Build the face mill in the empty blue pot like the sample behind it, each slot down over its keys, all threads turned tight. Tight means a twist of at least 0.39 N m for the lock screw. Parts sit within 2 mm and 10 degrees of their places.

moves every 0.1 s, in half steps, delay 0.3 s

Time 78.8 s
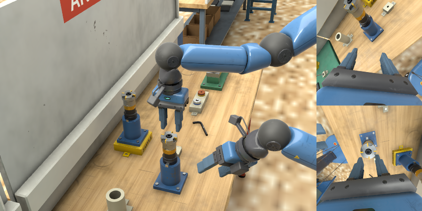C532 R503665478500600500403500523036e581617497 L526677442441574532581550531068e635658409

R525538556502396499500
R525534556500398500500
R526534558500396500500
R524536559500396500500
R524536559500398500500
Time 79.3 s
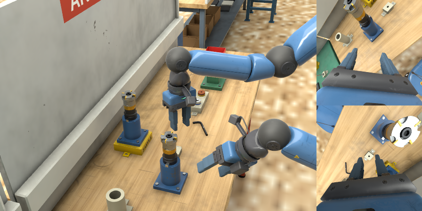C532 R509675494500600500425500434036e588628506 L526677442441574532581550531068e635658409

R527534559500398500500
R530532560500396500500
R529530558501396502500
R529530558501396502500
R529532558500396500500
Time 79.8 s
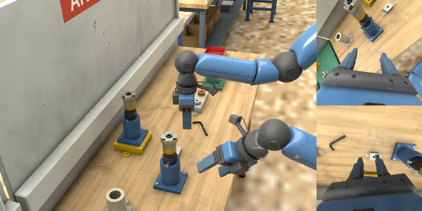C532 R516685510500600500512500401036e596636514 L526677442441574532581550531068e635658409

R530534560500396500500
R530534560500398500500
R529536563500400500500
R530538567501404502500
R530536564501424502500
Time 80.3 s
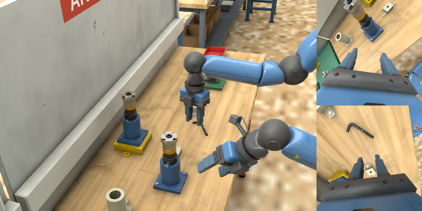C532 R524694527500600499589500455036e604642520 L526677442441574532581550531068e635658409

R527530552500460500500
R518520536502486499500
R507510517
hold
R500498497500500500500
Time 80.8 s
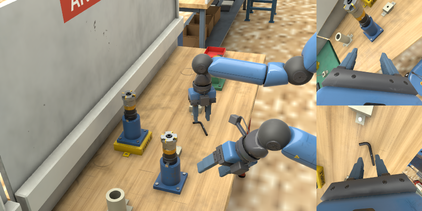C532 R532703543500600499599500517036e609645525 L526677442441574532581551531068e635658409

hold
hold
R500520500500500500494
R500538500
R499534498
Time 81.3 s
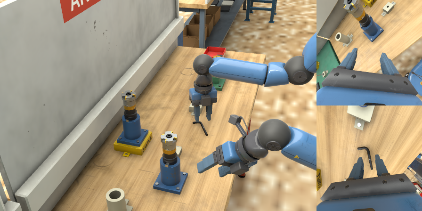C532 R532704544500600500598500517036e610645525 L526677442441574532581550531068e635658409

R499522498
R500516500
R500512500
R502506499
hold
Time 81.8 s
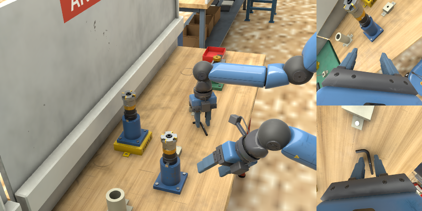C532 R532712544500600500598500518030e609645525 L526677442441574532581550531068e635658409

hold
R500500500
R500500500500500500470
hold
hold
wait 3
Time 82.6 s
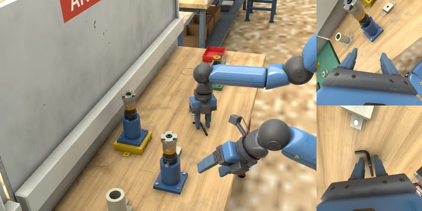C532 R532713544500600500598500517029e609645525 L526677442441574532581551531068e635658409

hold
hold
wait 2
R500474497
R495448489497504502500
R479438456488522511500
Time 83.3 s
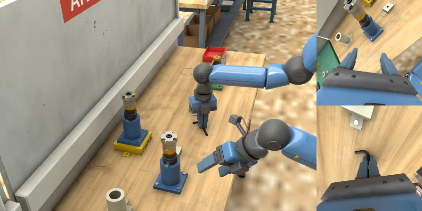C532 R532713544500600500598500517008e609645525 L526677442441574532581551531068e635658409

R463438423477544519500
R457438411463564524500
R454440413452578522500
R455442415444582517500
R453440418436580513500
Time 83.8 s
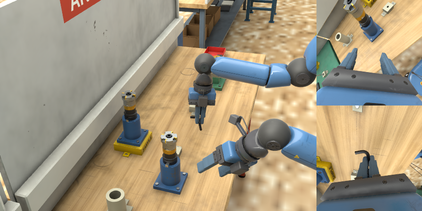C532 R525697530485598486598513486008e612647523 L526677442441574532581550531068e635658409

R454440420431576507500
R455438422428574502500
R457438425423568495500
R458438429420562490500
R458440434418558484500
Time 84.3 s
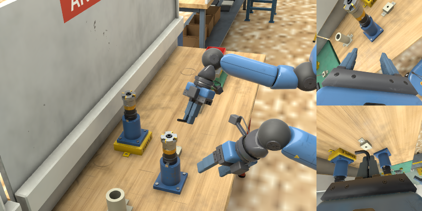C532 R513681507455577455560490421008e617649521 L526677442441574532581551531068e635658409

R461442437415552479500
R465444439411546474500
R464446442412540472500
R461446437416532471500
R460448436428524475500
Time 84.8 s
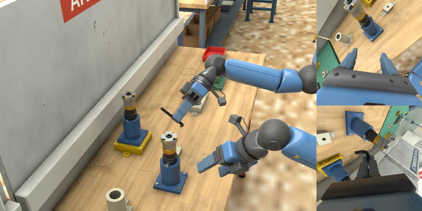C532 R501664487435540436506418443008e619650518 L526677442441574532581551531068e635658409

R465470444454514483500
R474492460480506492500
R486502480
R497500495500500500500
hold
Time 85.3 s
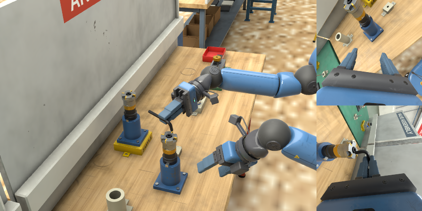C532 R492656473430521432485402485008e614648514 L526677442441574532581550531068e635658409

hold
hold
hold
R498504501
R498508501
R498506501
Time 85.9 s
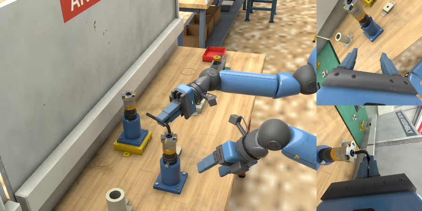C532 R492656473430521432485402485008e613648514 L526677442441574532581551531068e636658409

R500504500
R500504500
R502504499
R499502498
R498502497498500501500
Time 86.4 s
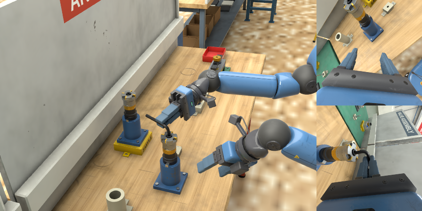C532 R492658473430521432485402485008e613648514 L526677442441574532581551531068e635658409

R499502498495500506500
R500502500490500510500
R502500503486500515500
R503500505484502519500
R505500507487502516500
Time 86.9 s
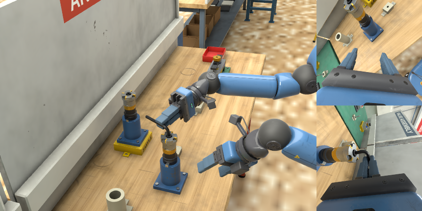C532 R492658472429515431489401490008e613648514 L526677442441574532581551531068e635658409

R503502505492500510500
R500504503498494504500
R498504501500486500500
R497504500502480499500
R497502500502482499500
